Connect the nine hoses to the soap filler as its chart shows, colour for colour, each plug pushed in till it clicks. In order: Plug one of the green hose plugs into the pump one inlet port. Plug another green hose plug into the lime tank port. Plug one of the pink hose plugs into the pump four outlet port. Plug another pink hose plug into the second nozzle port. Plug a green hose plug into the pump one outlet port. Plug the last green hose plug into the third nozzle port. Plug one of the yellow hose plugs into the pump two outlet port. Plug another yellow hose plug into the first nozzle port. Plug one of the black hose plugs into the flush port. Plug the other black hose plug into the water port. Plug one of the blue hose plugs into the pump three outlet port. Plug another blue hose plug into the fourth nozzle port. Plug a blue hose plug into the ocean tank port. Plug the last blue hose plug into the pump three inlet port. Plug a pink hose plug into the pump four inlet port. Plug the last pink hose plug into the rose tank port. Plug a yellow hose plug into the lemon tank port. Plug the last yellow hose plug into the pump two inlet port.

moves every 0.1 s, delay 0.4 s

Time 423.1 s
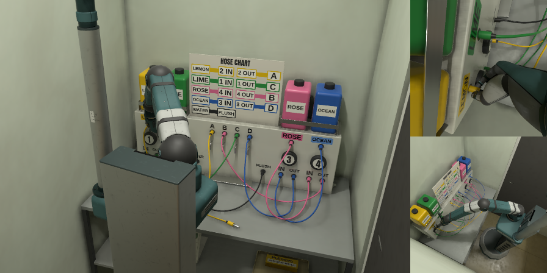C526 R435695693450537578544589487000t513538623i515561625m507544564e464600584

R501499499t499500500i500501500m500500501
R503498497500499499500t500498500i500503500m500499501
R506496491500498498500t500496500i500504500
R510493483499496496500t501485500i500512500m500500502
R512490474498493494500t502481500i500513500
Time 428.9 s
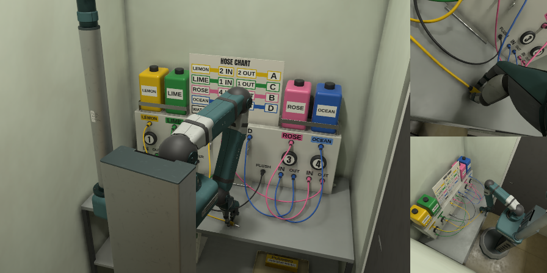C526 R531753581504600498552499585003t515533624i516559626m506544573e532616576

R501503505497491494500
R501503505498491494500m500500497
R501503505498491494500
R501503505498491494500
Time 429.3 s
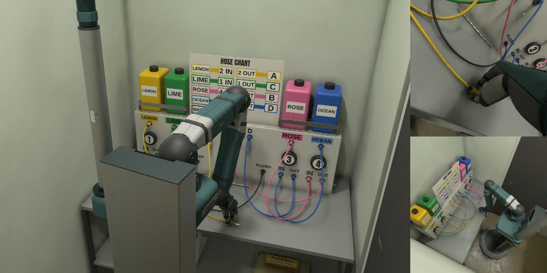C526 R532753582512599495540500592004t516531624i516557625m506544569e530615577

R501503506498490493500m500500497
R501503507498488491500
R500503508498485489500
R500504509499484488500m500501498
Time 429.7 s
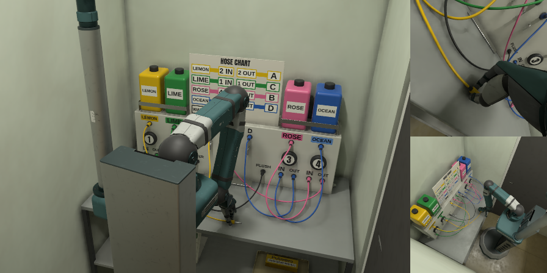C526 R532753584521598494528500596004t516531624i517557625m506544566e529616578

R499504509499485487500
R499504509500486487500
R498504509500486487500t502512497i501493498
R498504509501487487500
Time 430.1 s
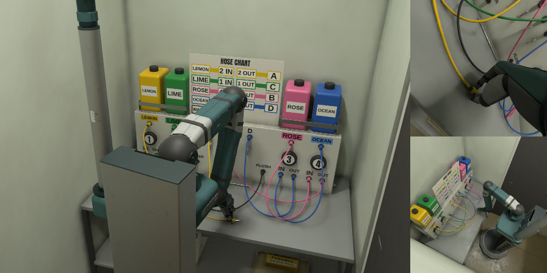C526 R533753586535594496511500599004t515531624i517557625m506544564e527618580

R497504508501488487500
R497504508501488488500
R497504507501490489500
R498504505501494492500
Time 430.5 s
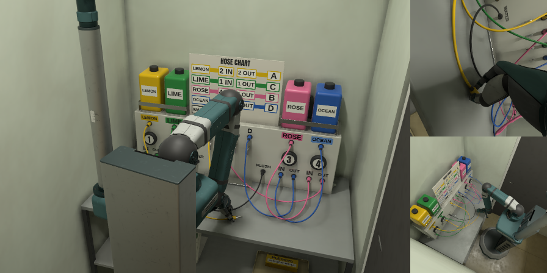C526 R533753590551586505491499600005t515531624i517556625m506545562e524622582

R499503503501497497500
hold
hold
hold
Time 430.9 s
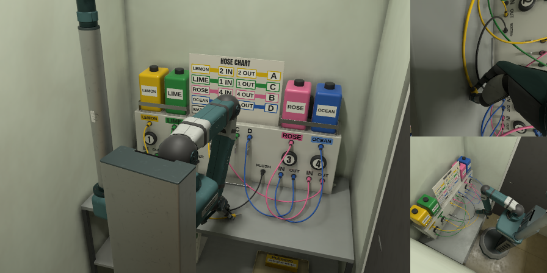C526 R532753593562577515477500597005t515531624i517556625m506545562e522627583

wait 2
Rt503513496i500494498
R501499502t503520494i501489496m500500501
R502492506500501502500t505528489i503481492
R504482511t504528489i504478490
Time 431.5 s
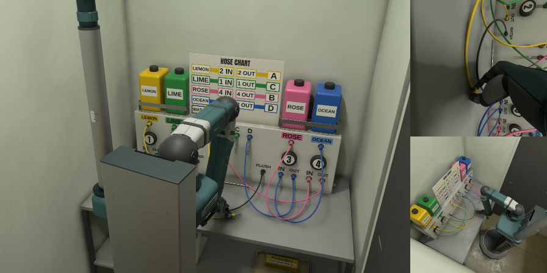C526 R532753593563576517475499597005t515531624i517556625m506545562e522628583

R505474518501500501500i505476489
R503470525501498500500i505475489
R498466532501495498500
R490464534500492497500
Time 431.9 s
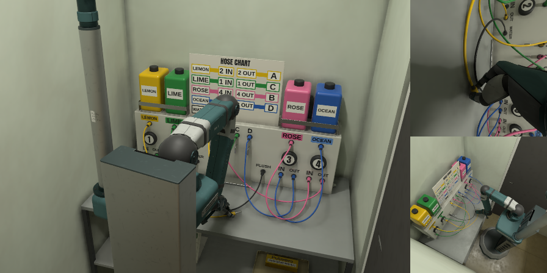C526 R533750595562577516476499597003t516534624i516559626m507545563e522623583

R480463532499489496500
R470464529498487496500
R462467524496485497500
R457470519496485497500
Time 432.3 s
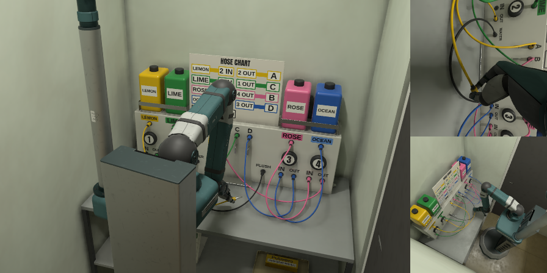C526 R532737607562575521470498595003t516534624i516558626m507545563e516608583

R453472515495484497500
R451474513495484497500
R449476512495484498500
R449477511495484498500
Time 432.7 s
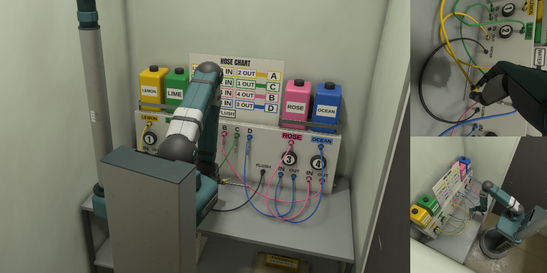C526 R518723617561573530452504587003t516534624i516558626m507545563e503592581

R448479509495484497500
R446481508495483497500
R445485509495483497500
R446491512495484497500
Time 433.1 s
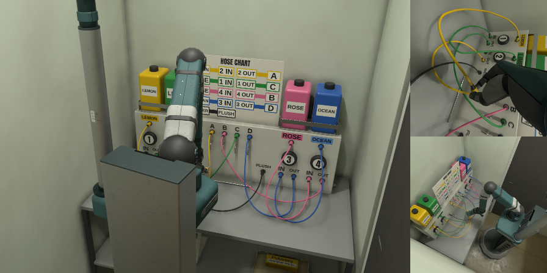C526 R498712622557573538434513574003t516534624i516558626m507545563e489580575

R448502517495485496500
R455514524496487496500
R468526531496490496500
R479533537496494497500
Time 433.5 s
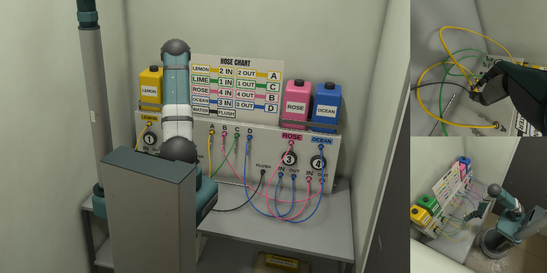C526 R476706626551573546419521555003t516534624i516558626m507545563e477573569

R486534542495496497500
R489532544495497497500
R490529543495497497500
R491526540495497497500
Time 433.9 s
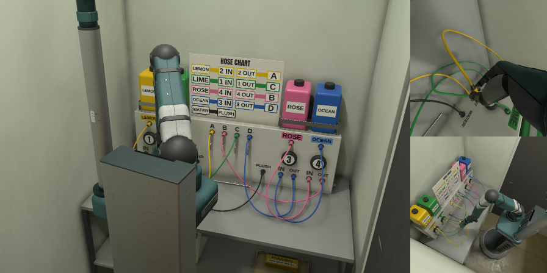C526 R463715638548573549414529541003t516534624i516558626m507545563e469583576

R492522537496496497500
R493519534496497497500
R494517530496497497500
R495514527497497497500
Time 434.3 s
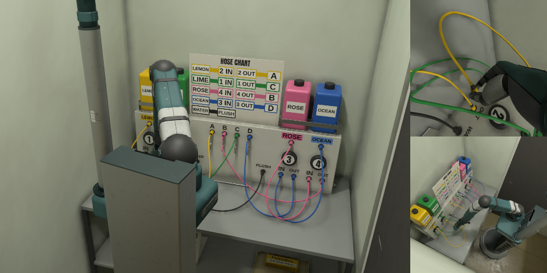C526 R459728656550574545414536535003t516534624i516558626m507545563e467598584

R496512523497497498500t502525489
R497509519498497498500
R498507516498497498500
R499505512498497498500
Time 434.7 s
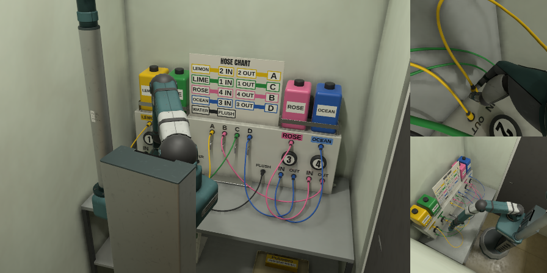C526 R457735669551575543414542529003t516534624i516558626m507545563e466612588

hold
hold
hold
hold
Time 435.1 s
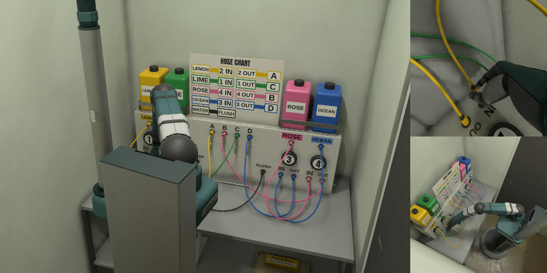C526 R456738675552574542414546524002t516534624i516559626m507545563e466620590

hold
hold
hold
R500500505495498498500t502529487i506471486
R501499510490497496500t503532485i507468483
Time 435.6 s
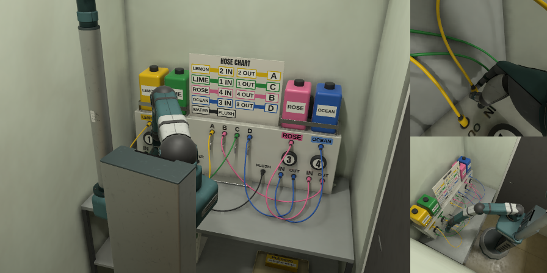C526 R456738676552574543414546523002t516534624i516559626m507545563e466621590

R501499510491497497500i507467483
R500499506
R500500503t503533484
R501499504
R502500504500501500500
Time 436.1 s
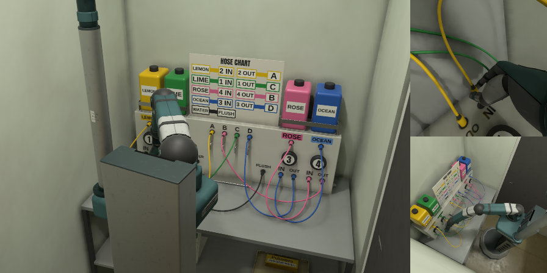C526 R456738678553576538416551517002t516535624i516558626m507545563e466627591

R502499504
R502498505
R502498506
hold
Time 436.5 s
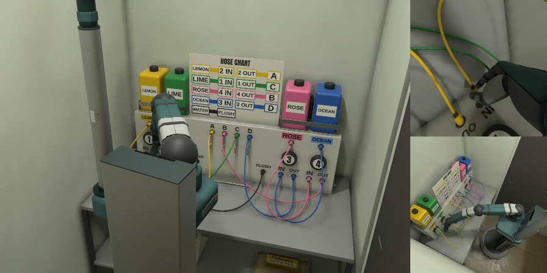C526 R456738680553576537416552515002t516535624i516558626m507545563e466629591

R502498505
hold
hold
R502498503
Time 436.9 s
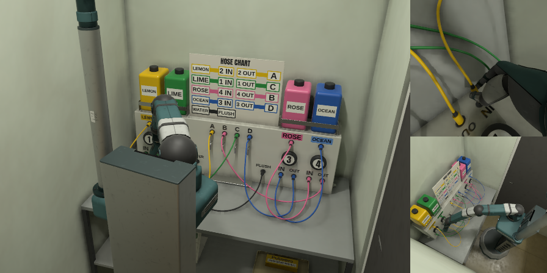C526 R456738680554576536416552515002t517535624i516559626m507545563e467630591

R501498501
R500499500
R500499498
R500499497
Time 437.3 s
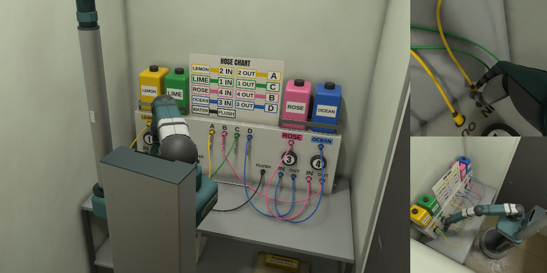C526 R456738680554576536416552515002t516535624i516559626m507545563e467629591

R499499496
R499500496500499500500
hold
R500500499500500500500
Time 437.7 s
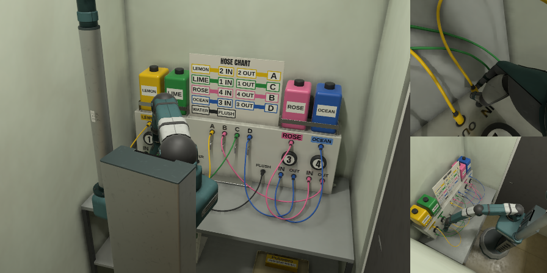C526 R456738679553576536416552516002t515535624i516559626m507545563e467627591

hold
hold
hold
hold
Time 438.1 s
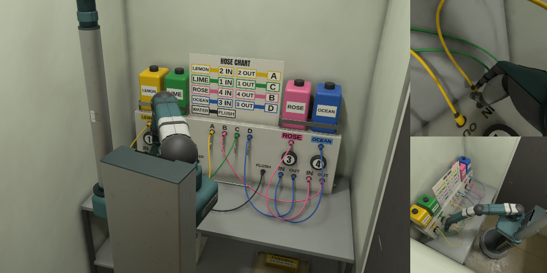C526 R456738678553576537416552515002t515535624i516559626m507545563e466626591

R501502499499501500500
R502503498t504530486i506469484
R502503498499501500500t504528487i506470485
Rt504527488i506471486
Rt504526489i505472487
Ri505473487
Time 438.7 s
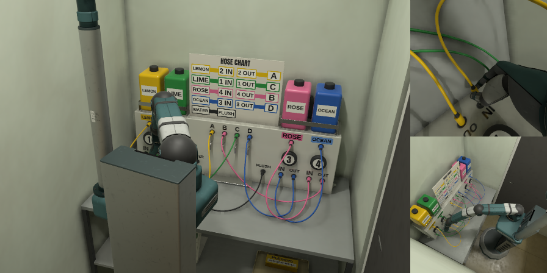C526 R456738678554577536416552516002t515535624i516559626m507545563e466627591

Rt503525489
hold
hold
Rt503525490i504474488
